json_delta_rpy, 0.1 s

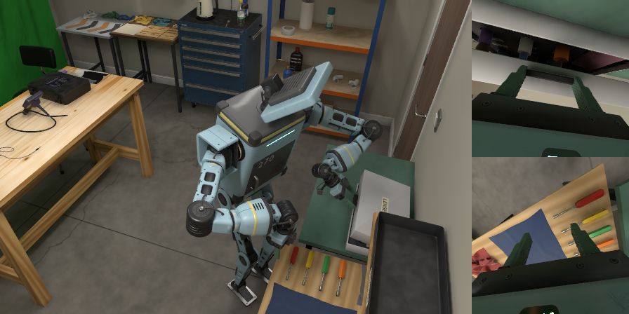R 392 -245 977, 1 0 -100, -21 98 0, 70. L 401 229 938, 71 37 -60, -47 88 0, 80. Base. Camera 959 -985 2192, -58 51 -63, 66 75 0

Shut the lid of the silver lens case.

{"left": {"grip": 0.67}}
